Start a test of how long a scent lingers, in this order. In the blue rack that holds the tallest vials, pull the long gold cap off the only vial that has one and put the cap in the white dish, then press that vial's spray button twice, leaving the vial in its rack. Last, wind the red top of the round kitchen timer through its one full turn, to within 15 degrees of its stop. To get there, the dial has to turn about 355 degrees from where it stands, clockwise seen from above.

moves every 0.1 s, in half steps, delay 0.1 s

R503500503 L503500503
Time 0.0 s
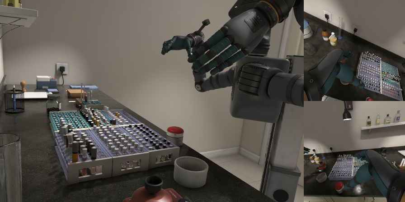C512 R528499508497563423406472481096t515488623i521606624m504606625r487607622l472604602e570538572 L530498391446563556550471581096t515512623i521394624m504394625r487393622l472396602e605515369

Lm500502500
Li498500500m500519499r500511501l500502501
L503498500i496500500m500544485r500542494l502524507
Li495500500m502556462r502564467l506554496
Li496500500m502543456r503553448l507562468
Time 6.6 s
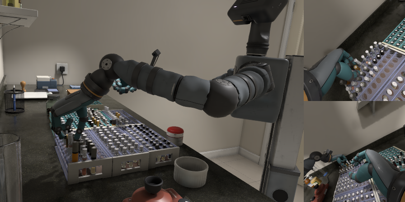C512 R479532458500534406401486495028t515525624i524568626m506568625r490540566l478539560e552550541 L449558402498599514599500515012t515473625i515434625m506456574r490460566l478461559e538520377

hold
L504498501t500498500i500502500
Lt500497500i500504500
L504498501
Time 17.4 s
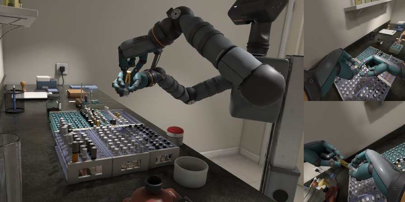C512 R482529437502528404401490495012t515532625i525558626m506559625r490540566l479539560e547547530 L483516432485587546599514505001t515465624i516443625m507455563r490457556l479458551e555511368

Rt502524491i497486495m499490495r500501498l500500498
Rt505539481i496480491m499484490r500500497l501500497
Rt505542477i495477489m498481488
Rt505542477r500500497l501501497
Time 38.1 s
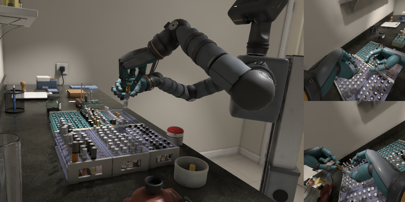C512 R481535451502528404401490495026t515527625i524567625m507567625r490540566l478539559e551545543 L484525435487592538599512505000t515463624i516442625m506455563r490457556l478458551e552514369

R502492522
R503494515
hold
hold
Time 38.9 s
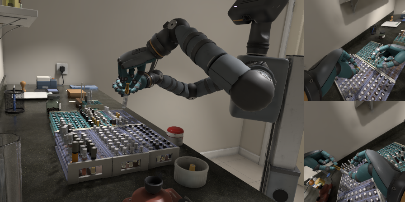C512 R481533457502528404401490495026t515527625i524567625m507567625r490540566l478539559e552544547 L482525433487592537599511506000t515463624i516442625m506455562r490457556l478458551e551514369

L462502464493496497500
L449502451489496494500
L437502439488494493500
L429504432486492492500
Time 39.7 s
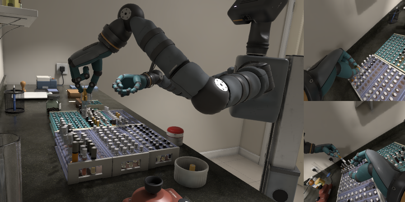C512 R481533457502528404401490495026t515527625i524567625m507567625r490540566l478539559e552544547 L455528408496598521599501513000t515463624i516442625m506455562r490457556l478458551e534520381

L473550473493498499500
L490558487
L500554497
L504542501
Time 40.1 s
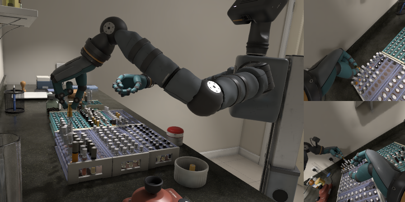C512 R481533457502528404401491495026t515527625i524567625m507567625r490540566l478539559e552544547 L450537402498599517599500514000t515463624i516442625m506455562r490457556l478458551e532522383

L503530503
L503522503
L503514503
L504506501
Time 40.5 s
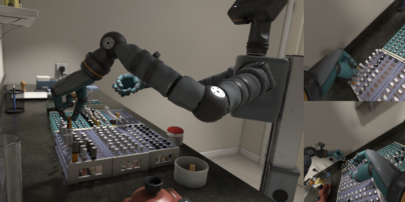C512 R481533457502528404401490495026t515527625i524567625m507567625r490540566l478539559e552544547 L449545402498599516599500514000t515463624i516442625m506455562r490457556l478458551e534525381

hold
hold
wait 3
L504502501500500503500
L504506501
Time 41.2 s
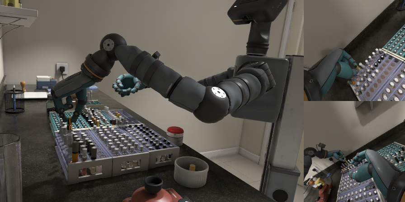C512 R481533457502528404401490495026t515527625i524567625m507567625r490540566l478539559e552544547 L450546402497599517599500515000t515463624i516442625m506455562r490457556l478458551e535525381

L504508501
L503510503
L503512503
L503516503
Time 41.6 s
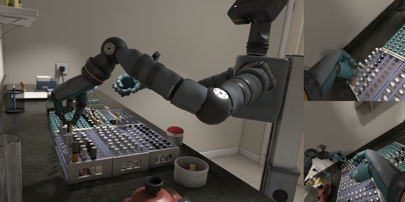C512 R481533457502528404401490495026t515527625i524567625m507567625r490540566l478539559e552544547 L450548402496599517599501515000t515463624i516442625m506455562r490457556l478458551e536526380

L504518501
L504520501
L504522501
L504522501
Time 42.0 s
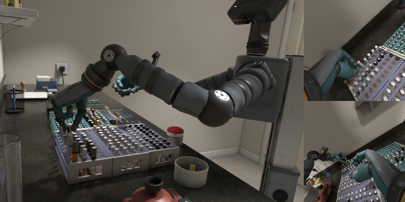C512 R481533457502528404401490495026t515527625i524567625m507567625r490540566l478539559e552544547 L450552402496599517599501514000t515463624i516442625m506455562r490457556l478458551e537527379

L504520501
L502516501
L503512503
L503508503
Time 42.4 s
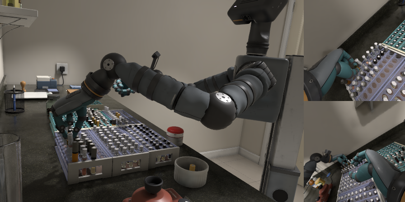C512 R481533457502528404401490495026t515527625i524567625m507567625r490540566l478539559e552544547 L450557402496599517599501515000t515463624i516442625m506455562r490457556l478458551e538528379

hold
L504500501
L504500501
hold
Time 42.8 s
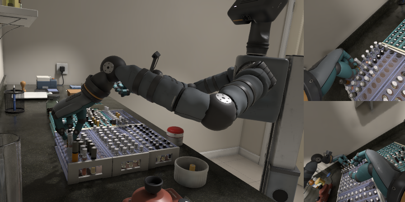C512 R481533457502528404401490495026t515527625i524567625m507567625r490540566l478539559e552544547 L450558402496599517599501515000t515463624i516442625m506455562r490457556l478458551e539528379

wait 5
Lt502495498i501506498
Lt499500500i500501500
Lt500501500i500499500
Lt500501500i500498500
Lt501502500i500498500
L503500503t500503500i499497500
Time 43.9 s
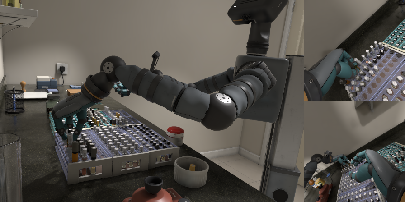C512 R481533457502528404401490495026t515527625i524567625m507567625r490540566l478539559e552544547 L450558402496599517599501515002t515465624i516441626m506455562r490457556l478458551e539528379

Lt500504500i499496500
Lm500501504r500502504l500502502
L504498501l501503503
Lt500501500m500501508r500502507l501502505
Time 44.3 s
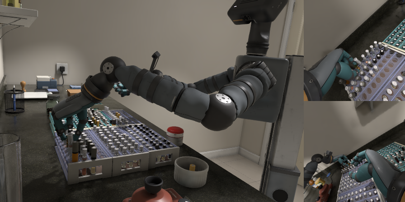C512 R481533457502528404401490495026t515527625i524567625m507567625r490540566l478539559e552544547 L450559402496599517599501515007t515468624i516437626m506455562r490457556l478458551e539528379

L504494501m500500505
L503486503
L503478503m500500502r500500502l500500502
L503472503m500500502r500500502
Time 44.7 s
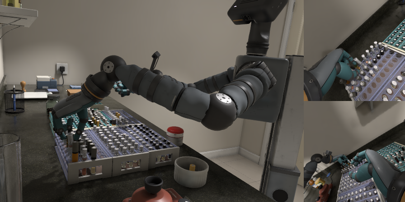C512 R481533457502528404401490495026t515527625i524567625m507567625r490540566l478539559e552544547 L450558402496599517599501515008t515470624i515436626m506456570r490459563l479461556e539528379

L504462501m500500502r500500502l500500502
L503448500m500500502r500500502l500500502
L503454500m500500502
L503478503m500500502
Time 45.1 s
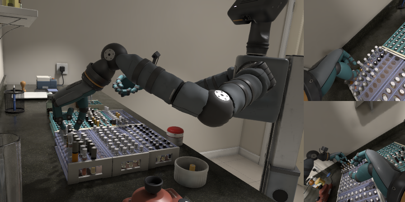C512 R481533457502528404401490495026t515527625i524567625m507567625r490540566l478539559e552544547 L450549402496599517599501515008t515470624i515436626m507456572r490459565l478461558e537526380

hold
hold
L504498501
hold
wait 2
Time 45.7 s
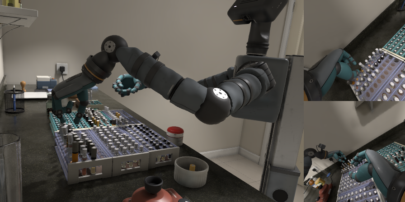C512 R481533457502528404401490495026t515527625i524567625m507567625r490540566l478539559e552544547 L450547402496599517599501515008t515470624i515436626m507457574r490459566l478461559e536525380

L504496501
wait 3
Lt504499500i499497500m500500501
Lt527487497i499478500m499500514r500501507l501500501
Lt546468485i502450493m497471546r498493532l500501513
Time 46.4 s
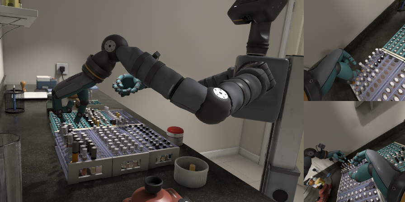C512 R481533457502528404401490495026t515527625i524567625m507567625r490540566l478539559e552544547 L450546402496599517599501515008t516470624i515435626m507457574r490459566l478461559e536525380

Lt546451469i506432478m495419545r494453553l493478540
Lt522443457i510443472m496398517r491408535l482436538
Lt498453462i509469479m501420488r490407504l478418511
Lt488471476i507489489r499441483l485440492
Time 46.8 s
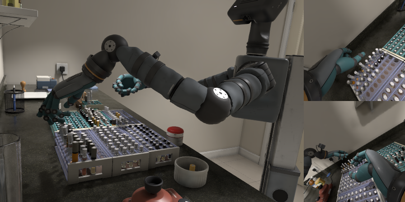C512 R481533457502528404401490495026t515527625i524567625m507567625r490540566l478539559e552544547 L450546402496599517599501515031t569425598i520369609m502388626r483419621l474443599e536525380

Lt491490492i502501501m502492494r502483488l496481491
Lt497505504i495522518m500521513r503505503l500498499
Lt496521512i491555529m499569514r503549516l502517510
Lt486535513i492580523m501597482r506588494l512557505
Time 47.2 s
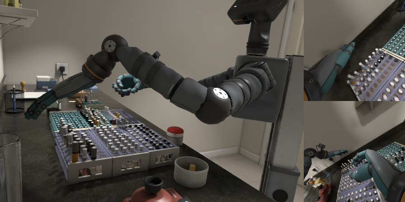C512 R481533457502528404401490495026t515527625i524567625m507567625r490540566l478539559e552544547 L450546402496599517599501515023t558398576i525363604m504357611r483364606l459386593e536525380

Lt472544504i497570509m503579455r507584462l518573481
Lt471539495i499540499m502538453r505550447l515558462
Lt479527495i501518496m501508476l509522463
Lt489513496m500501492l504503483
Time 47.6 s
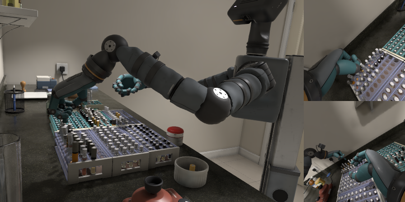C512 R481533457502528404401490495026t515527625i524567625m507567625r490540566l478539559e552544547 L450546402496599517599501515000t534442585i517444627m506456582r490458580l474458580e536525380

Lt494504498r500501496l501501494
L503504503495498506500t497501499l501500496
L505512504486496517500t499500498r500500499e522498482
L506518505480496525500t499500499l500499498
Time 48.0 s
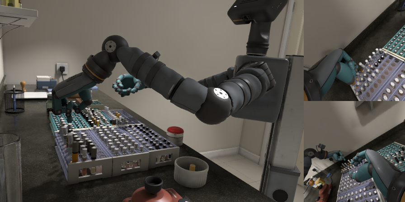C512 R481533457502528404401491495026t515527625i524567625m507567625r490540566l478539559e552544547 L450547402494599515599503515000t522456582i518453624m506457575r490460566l478462562e537525380

L508520506479498529500
L508520506480498528500i499498501
L506520505483498525500i499498501
L506518505488498518500
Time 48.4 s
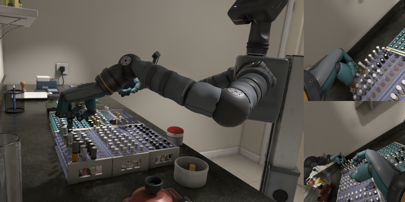C512 R481533457502528404401490495026t515527625i524567625m507567625r490540566l478539559e552544547 L450551402474597500595526515000t522456581i518453624m506457574r490460566l478461560e544524374

L505514504
L503512503499500502500
L503512500
L504512501
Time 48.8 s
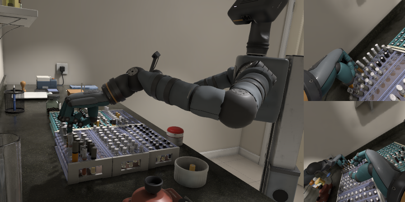C512 R481533457502528404401490495026t515527625i524567625m507567625r490540566l478539559e552544547 L450554403466594494593534514000t521456581i517453624m506457574r490460566l478461560e547524373

L504512501
L504520501
L503526500
L503528500
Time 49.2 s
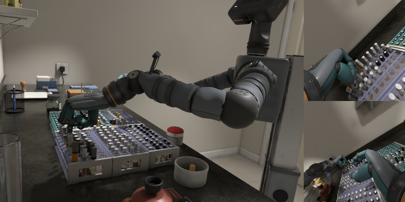C512 R481533457502528404401490495026t515527625i524567625m507567625r490540566l478539559e552544547 L450556403465593494592536514000t521456581i517452624m506457574r490460566l478461560e547524372

L503528500
hold
hold
L503516500
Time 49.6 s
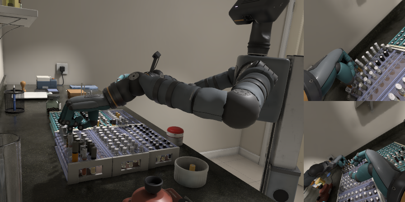C512 R481533457502528404401490495026t515527625i524567625m507567625r490540566l478539559e552544547 L450556402464593495592537514000t521456581i517452624m506457574r490460566l478461560e547525372

L504504501
L504496501
L504488501
L504488501
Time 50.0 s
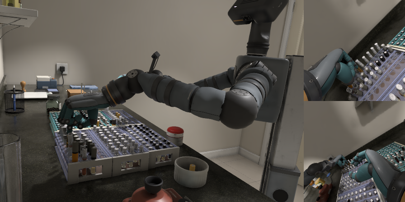C512 R481533457502528404401491495026t515527625i524567625m507567625r490540566l478539559e552544547 L450556402466594494593535514000t521456581i517453624m506457574r490460566l478461560e547525373

hold
L505502504
L503510503
L504516501
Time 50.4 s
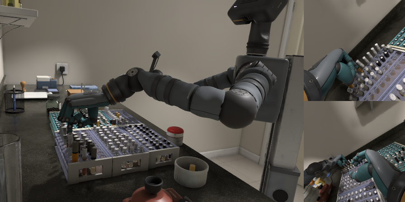C512 R481533457502528404401490495026t515527625i524567625m507567625r490540566l478539559e552544547 L450555402466594494593534514000t521456581i517453624m506457574r490460566l478461560e547524373

L503516500
L503522500
L503528500
L504528501
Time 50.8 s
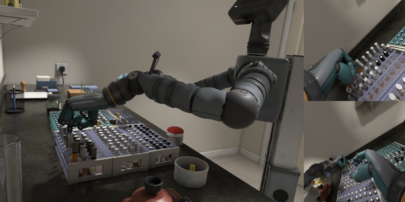C512 R481533457502528404401490495026t515527625i524567625m507567625r490540566l478539559e552544547 L450556402465593494592536514000t521456581i517452624m506457574r490460566l478461560e547525372

hold
hold
L502514501
L502502501
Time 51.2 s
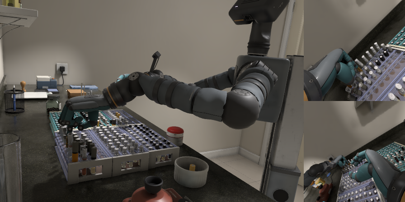C512 R481533457502528404401490495026t515527625i524567625m507567625r490540566l478539559e552544547 L450556402464593494592536514000t521456581i517452625m506457574r490460566l478461560e547525372

L504490501
L504480501
L504460501
L506442505
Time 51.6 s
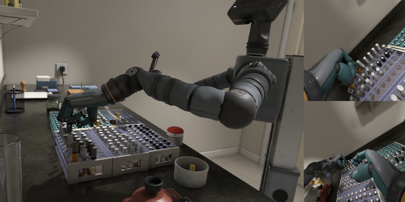C512 R480533456502528404401491495026t515527625i524567625m507567625r490540566l478539559e552544547 L450553402467594494593534514000t521456581i517453624m506457574r490460566l478461560e546524373

L505422504
L503416503
L504446501
L504480501
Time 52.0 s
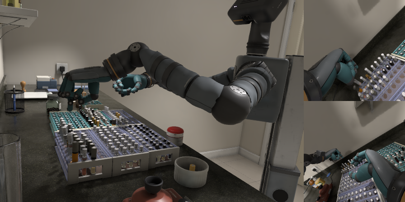C512 R481533457502528404401490495026t515527625i524567625m507567625r490540566l478539559e552544547 L450537403466594494593534514000t521456581i517453624m506457574r490460566l478461560e544523374

hold
hold
hold
L503500503
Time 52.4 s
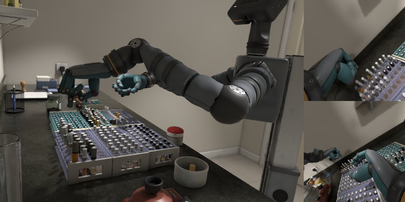C512 R481533457502528404401491495026t515527625i524567625m507567625r490540566l478539559e552544547 L450537402467594494593534514000t521456581i517453624m506457574r490460566l478461560e543523374

L500502503
hold
hold
hold
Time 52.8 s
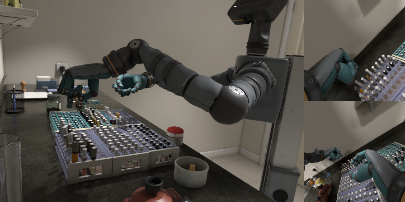C512 R481533457502528404401490495026t515527625i524567625m507567625r490540566l478539559e552544547 L450537403467594494593534514000t521456581i517453624m506457574r490460566l478461560e543523375

hold
hold
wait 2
Lt499499504i499495502m500500502
Lt498503520i498480504m500498515
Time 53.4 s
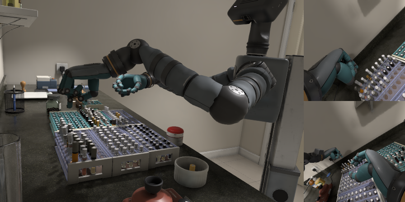C512 R481533457502528404401490495026t515527625i524567625m507567625r490540566l478539559e552544547 L450537403467594494593534514000t521456581i517453624m506457574r490460566l478461560e543523375

Lt496522540i502459504m499484537
Lt495546539i505451500m499452547l501500500
Lt496550524i505462497m501441535
Li506478495m502456514
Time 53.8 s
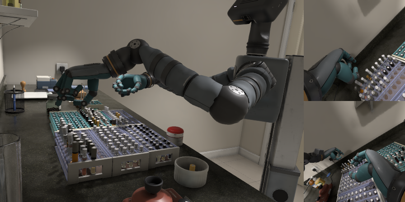C512 R481533457502528404401490495026t515527625i524567625m507567625r490540566l478539559e552544547 L450537403467594494593534514029t518473618i518416629m505442611r490460566l478461560e543523375

Lt499518498m501476501
Lt500508498
Lt500504499m500495500
Rt500499500i499501501
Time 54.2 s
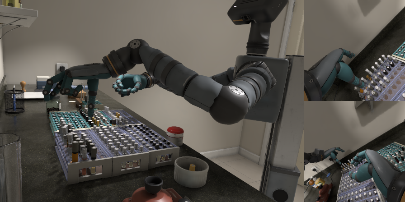C512 R481533457502528404401490495026t515527625i524567625m507567625r490540566l478539559e552544547 L450537403467594494593534514096t515510624i523398626m506395625r490460566l478461560e543523375

Rt500492501i499510502m499492495
Rt500479502i497524503m498479479
Rt500468500i495531500m499477463
Rt500469497i495528496m499487460
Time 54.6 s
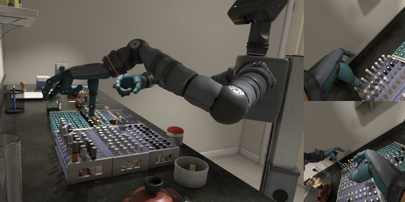C512 R481533457502528404401490495040t515514626i523584629m506552612r490540566l478539559e552544547 L450537403467594494593534514096t515512623i523398626m506394625r490460566l478461560e543523375

Ri496516496m500495473
Ri496508497m501500486
Rm501499494
Rm501500496
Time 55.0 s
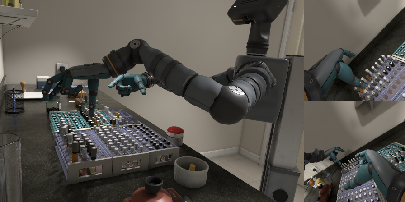C512 R481533457502528404401490495070t515489623i518605624m505544578r490540566l478539559e552544547 L450537403467594494593534514096t515512623i523398626m506394625r490460566l478461560e543523375

Ri499500500
Re493476512
Re488454524
R503498503e488446524
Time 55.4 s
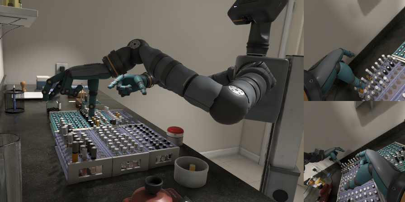C512 R481533456502528404401490495072t515488623i515606624m506544574r490540566l478539559e551542548 L450537403467594494593534514096t515512623i523398626m506394625r490460566l478461560e543523375

Re488442518
Re487442513
Re488442508
Re487442503
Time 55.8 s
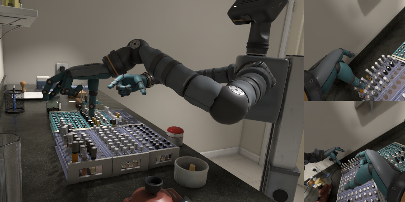C512 R481533457502528404401491495071t515488623i515606624m506544574r490540566l478539559e549530553 L450537403467594494593534514096t515512623i523398626m506394625r490460566l478461560e543523375

Re490444500 Le495506503
Re491458498
Re495474496
Re495488496
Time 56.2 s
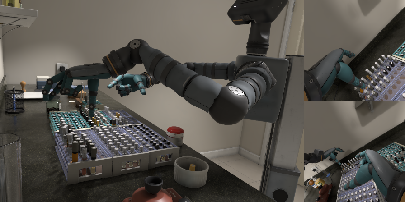C512 R480533457502528404401491495071t515488623i515606624m506544574r490540566l478539559e548519554 L450537403467594494593534514096t515512623i523398626m506394625r490460566l478461560e543523375

Re495496496
Re495500496
Re495500496
R508498499t501508502i500498501e497488497 L506498505500502500500t500498501i501500500m500502500
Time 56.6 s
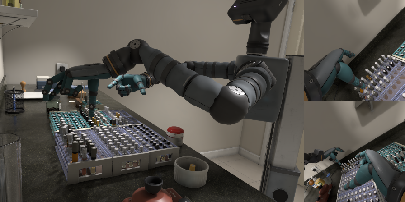C512 R480533457502528404401491495071t515488623i515606624m506544574r490540566l478539559e548517554 L450537403467594494593534514096t515512623i523398626m506394625r490460566l478461560e543523375

R525508510504488501500t501511502i500493502e498446499 L526498519500514497500t500493501i500505500m500508500
R545522524512474502500t500510501i499489501e503414497 L549500535501528496500t500489501i500509500m500512500e533476478
R566532533518460497500i500493501e507398495 L560502543501536493500t500486501m500512500
R576542546524450496500t500503500i500495500e507406485 L571500552499544492500m500512500
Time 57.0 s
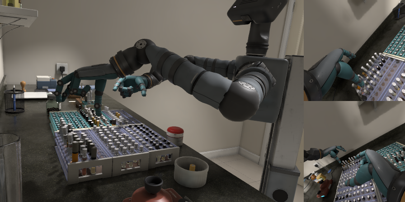C512 R485536459511532406402489485056t515499625i515596626m506544574r490540566l478539559e548510555 L456537408468595499595532501085t515505624i523406627m506403625r490460566l479461560e547520372

R577550552524448499500t500504500i500498500 L583504562499554489500i500505499m500512500
R576552546525448504500t500501500i500499500 L591504568497558487500t499497498i500509499m500512500
R572558538523448506500i500499500 L593504570497558487500t499493499i500510500m500512500
R560562525521450506500 L593504573496560489500t500490500i500511500m500511500
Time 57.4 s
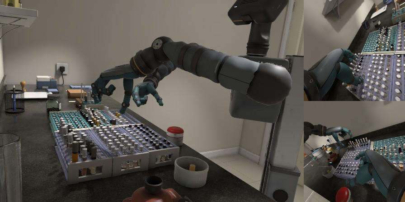C512 R503548470544548424415496448052t515501624i515594625m506544574r490540566l478539559e549495553 L475538422478597508590523462064t515495625i523414625m506417625r490460566l479461560e558510367

R546564514517456508500 L593504573495560491500t500489500i500511500m500505500
R532556502512470507500 L592502571493560489500t500489500i500505500m500504500
R522546498506484505500 L593502573492560491500t500497500i500504500
R515534497503492503500 L595504574491560492500t500497500i500502500
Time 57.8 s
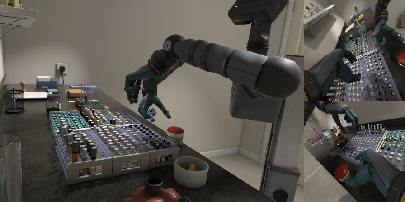C512 R513561473560558445433500426053t515501624i515593626m506544574r490540566l478539559e546498547 L495539437490599510565514426042t515482625i523425626m506425625r490460566l479461560e561506366

R510524498 L595504574491560492500m500502500
R507512498 L590506573489558494500t500500499m500501500
R503504500 L586512569488554496500t500498500m500499500e416560543
L573522556490548497500m500499500e431546544
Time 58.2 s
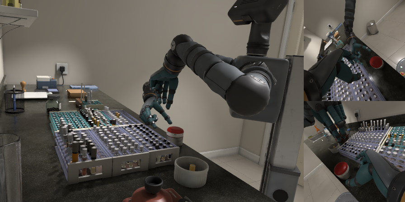C512 R514566472561559447435500424053t515501624i515593626m506544574r490540566l478539559e544501545 L516541452497600505527505404039t515481624i523427626m506427625r490460566l479461560e550517370

L559536545493540497500
L540542530496526499500
L523540516
L511532509
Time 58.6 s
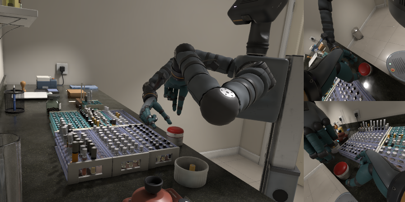C512 R514566472561559447435500424053t515501624i515593626m506544574r490540566l478539559e544501545 L526548460499600500503500400038t515480625i523427626m506426625r490460566l479461560e539525377

L506524505
L503514503
L502504501500500500500
hold
